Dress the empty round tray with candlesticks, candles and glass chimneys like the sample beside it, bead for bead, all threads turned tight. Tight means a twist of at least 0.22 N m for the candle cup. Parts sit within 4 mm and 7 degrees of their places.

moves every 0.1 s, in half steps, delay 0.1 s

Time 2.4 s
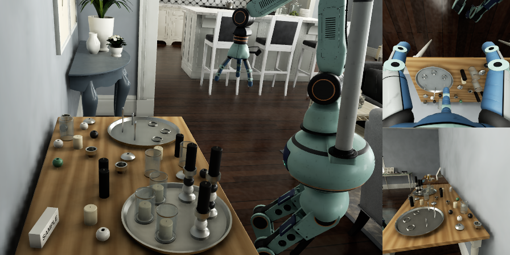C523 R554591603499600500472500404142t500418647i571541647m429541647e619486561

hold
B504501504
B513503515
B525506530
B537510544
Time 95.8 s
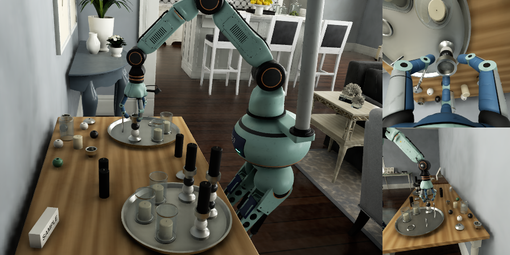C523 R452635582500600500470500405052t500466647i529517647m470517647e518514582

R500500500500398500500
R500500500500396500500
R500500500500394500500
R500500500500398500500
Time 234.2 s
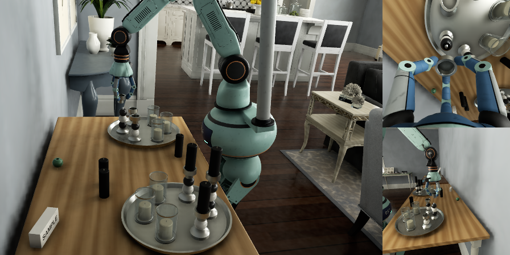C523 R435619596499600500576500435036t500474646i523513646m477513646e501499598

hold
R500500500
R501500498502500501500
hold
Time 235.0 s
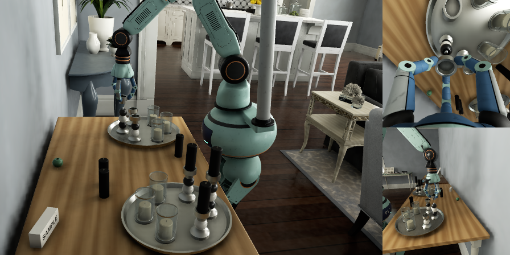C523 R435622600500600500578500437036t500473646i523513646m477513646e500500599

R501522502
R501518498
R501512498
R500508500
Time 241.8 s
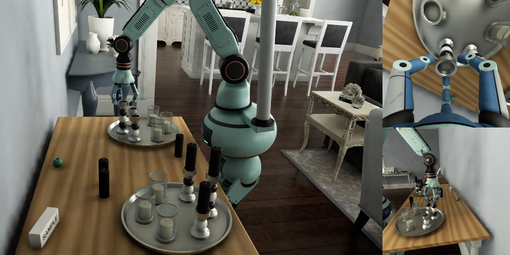C523 R436628600500600499560499420052t500466646i530517646m471517646e497502599

R500500500500402500500
R500500500500416500500
R500500500500434500500t500505500i495497500m505497500
R500500500500470500500t500511500i490494500m510494500
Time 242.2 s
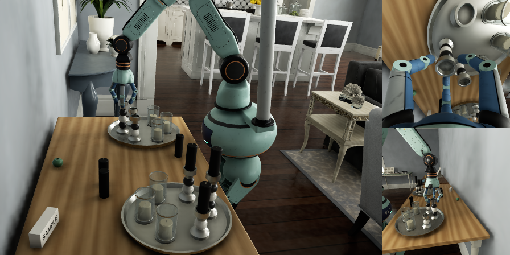C523 R436628600500600499596499471050t500467646i529517646m471517646e497502599

R500500500500508500500i490494500m510494500
R500500500500554500500t500505500i496498500m504497500
R500500500500592500500t500504497i493497496m506495496
R500502500502606501500t500509495i485493492m514491492
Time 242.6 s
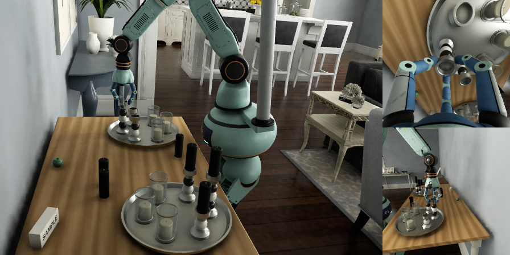C523 R436628600500600499580499440039t500473647i524513647m476514647e497502599

R500500500502610501500t500514493i480490489m519488489
R500498500500608500500i481490491m518489491
R500498500500608500500t500513495i482491491
R500498500500610500500
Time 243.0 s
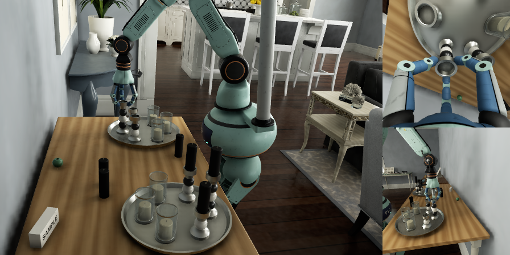C523 R436628600500600500510500400037t500473645i523512646m477514646e497502599

R500498500502610501500
R500498500502610501500
R500498500500608500500
R500498500499608502500
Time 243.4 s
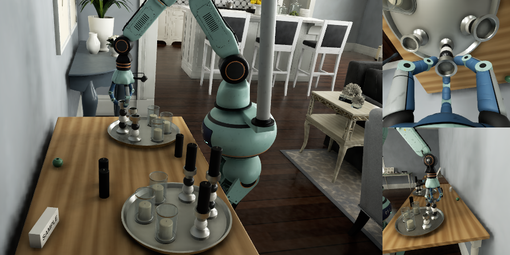C523 R436628600500600500433500426037t500473645i523512646m477514646e497502599

R500498500500608500500
R500498500500610500500
R500498500500612500500
R500498500502610501500
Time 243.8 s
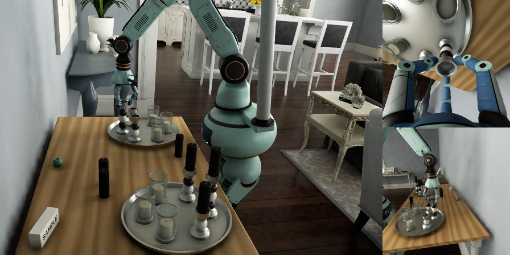C523 R436628600500600500400500498037t500473645i523512646m477514646e497503599

R500498500502610501500
R500498500500610500500i481492492m517488492
R500498500499608502500
R500498500502610501500
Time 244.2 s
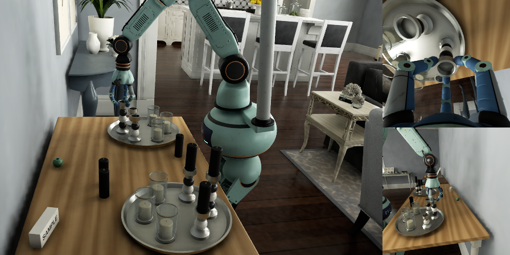C523 R435628600500600500431500573037t500473645i523513646m477513646e497503599

R502498501500610500500
R500498500500610500500
R500498500500608500500
R502498501502610501500
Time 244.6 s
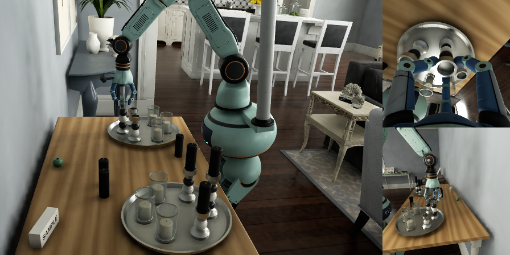C523 R435628600501600500506500600037t500473645i522513646m477513646e496503599

R502498501502612501500
R500498500500608500500
R500498500500610500500
R500498500502610501500
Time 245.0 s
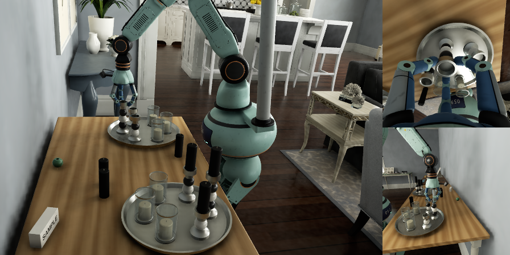C523 R436628600501600499578500562037t500473645i522513646m477513646e496503599

R501498498502602501500
R501498498500562500500
R500498500500524500500
hold
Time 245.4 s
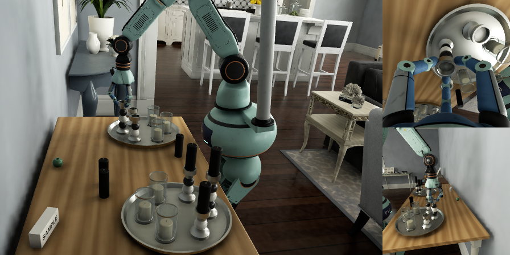C523 R436628600501600499598499518037t500473645i523513646m477513646e497503599

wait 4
R501496498i483491492m518489491
hold
hold
R500496500500484500500t500506498i491495496m509494496
R500496500500462500500t500499500i499500500m500499500
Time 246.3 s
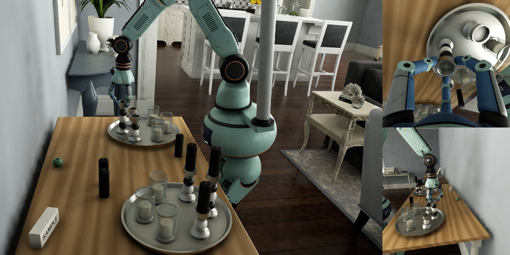C523 R436628600501600499598499519037t500473645i523513646m477513646e497503599

R501496498500434500500t500498500i502501500m498501500
R501498498500410500500t500496500i504502500m497502500
R500500500500400500500m497503500
R500500500498396499500m498502500
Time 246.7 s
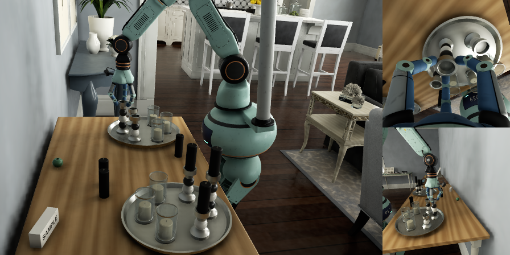C523 R436628600500600500573500568044t500470646i526515646m474514646e497503599

R500500500498396499500t500499500i502501500m498502500
R500500500500398500500t500498500i502501500m498502500
R500500500500398500500t500498501i502501500
R500500500500398500500
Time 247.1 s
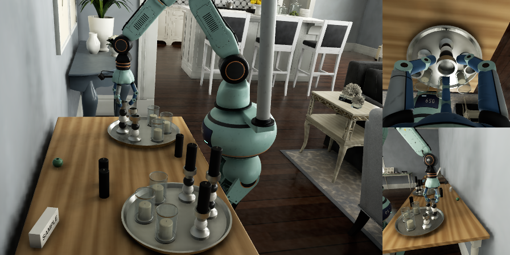C523 R436628600500600500503500600049t500468646i528516646m472516646e497503599

R500500500500398500500
R500500500501398498500
R500500500501396498500
R500500500498394499500
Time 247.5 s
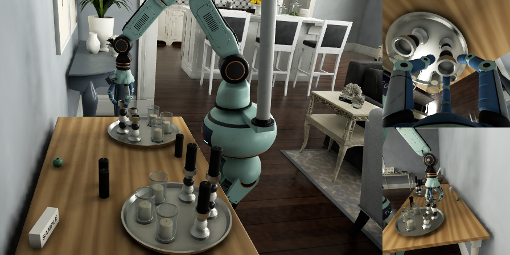C523 R436628600500600501433499574051t500467647i529516646m471517647e497502599

R500500500498396499500
R500500500500396500500
R500500500500398500500
R500500500500396500500
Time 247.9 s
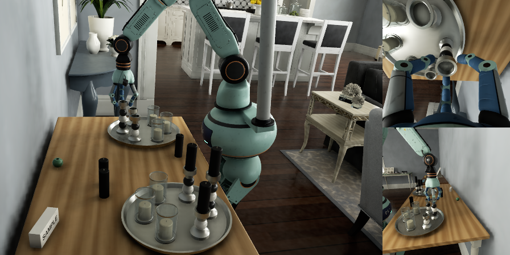C523 R436628600499600501400499504051t500467647i529516646m471517647e497502599

R500500500500398500500
R500500500501396498500
R500500500501396498500
R500500500498396499500
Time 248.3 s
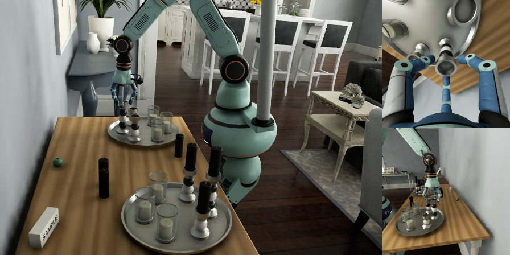C523 R436628600499600501426500433051t500467647i529516646m471517647e497502599

R500500500498396499500
R499500502500396500500
R500500500500396500500
R500500500500398500500
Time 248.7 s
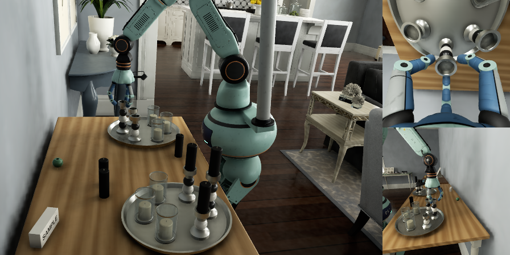C523 R435628600499600500496499400051t500467647i529516646m471517647e497502599

R500500500500398500500
R500500500500396500500
R500500500500396500500
R500500500500398500500
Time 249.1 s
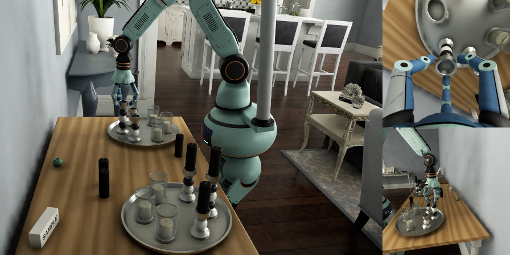C523 R436628600500600499567500426051t500467647i529516646m471517647e497502599

R500500500500414500500
R500500500500438500500t500506500i495498500m505497500
Rt500512500i490495500m510494500
R500500500500508500500t500512500i490495500m510494500
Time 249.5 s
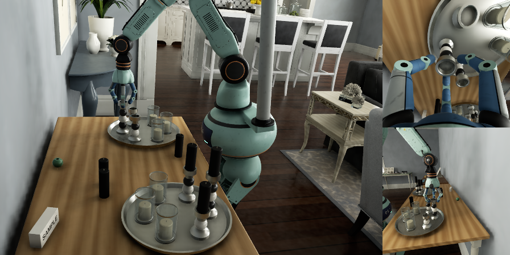C523 R436628600500600500596500473046t500469647i527516646m473516647e497502599

R500500500500556500500t500501500i499499500m501499500
R502502501500592500500t500505496i493496496m507496496
R502502501500606500500t500512494i485491492m514491492
R500500500500610500500t500517492i480489490m519488490
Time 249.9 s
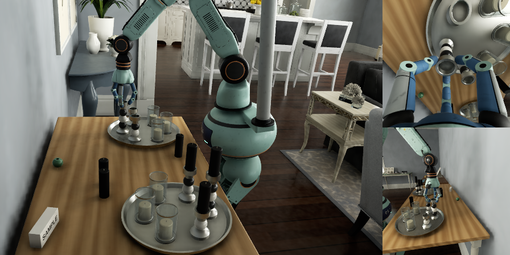C523 R436628600500600499574500432039t500473647i524513646m477514646e497502599

R500500500500612500500i482490491m518489491
R500498500500610500500
R500498500502610501500t500515494
R501498498502610501500
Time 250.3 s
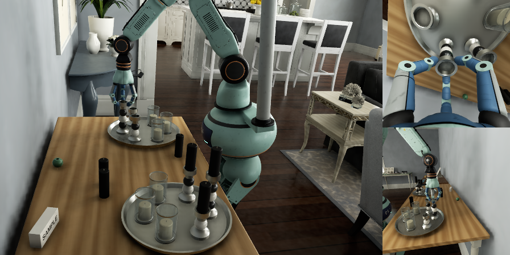C523 R436628600500600500499499400037t500474646i523513646m477514646e497502599

R501498498500608500500
R500498500500608500500
R500498500500610500500
R500498500500610500500
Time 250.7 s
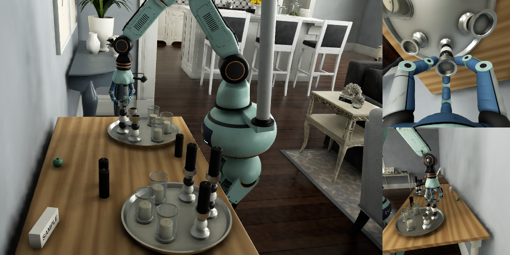C523 R436628600500600500426500433037t500474646i523513645m477513646e497502599

R500498500500608500500
R500498500502608501500
R500498500502612501500
R500498500500610500500
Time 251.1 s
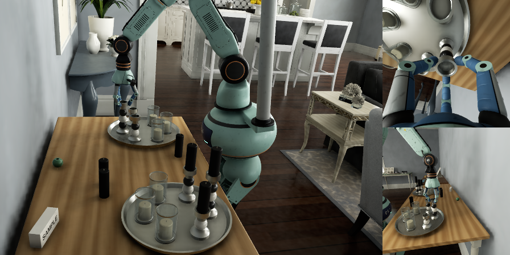C523 R436628600500600501400500509037t500474646i523513645m477513646e497503599

R500498500499608502500
R500498500499608502500
R500498500500608500500
R500500500500610500500
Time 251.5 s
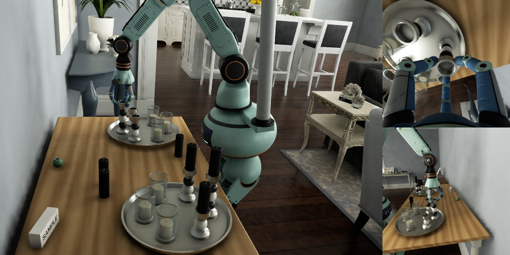C523 R436628600500600500439500579037t500474646i523513645m477513646e497503599

R500500500502610501500
R500498500502610501500
R500498500500610500500
R500498500500610500500
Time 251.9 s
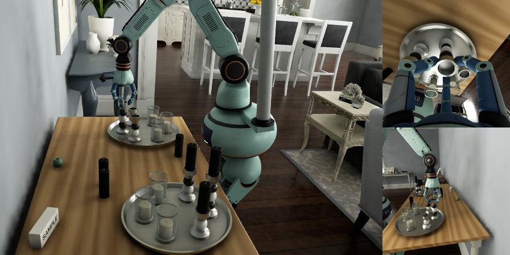C523 R436628600501600500517500599037t500474646i523513645m477513646e497503599

R500500500500610500500
R500500500500610500500
R500498500502610501500
R500498500502602501500
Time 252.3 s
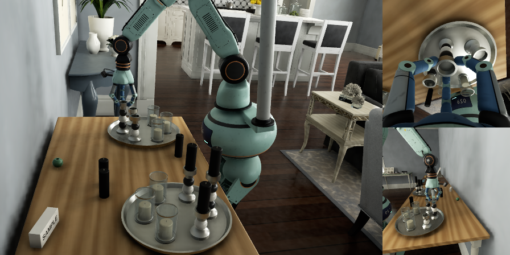C523 R436628600501600499584500554037t500474646i523513645m477513646e496503599

R500498500500564500500
R500498500500522500500m517488491
hold
hold
